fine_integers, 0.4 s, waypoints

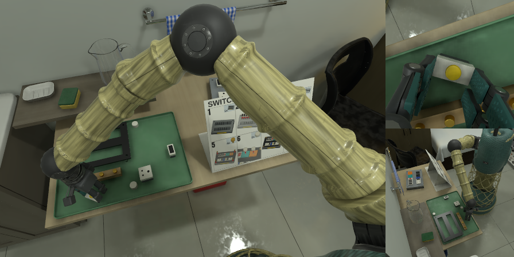R 796 51 51, 0 0 -100, 97 24 0, 46. Base. Camera 367 64 800, 31 -47 -82, -83 -55 0
79617,5136,5070,-19354,-24717,30,4582,0,0,0

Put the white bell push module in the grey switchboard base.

79047,2702,8333,-19855,-24328,9,3399,-1,4,0
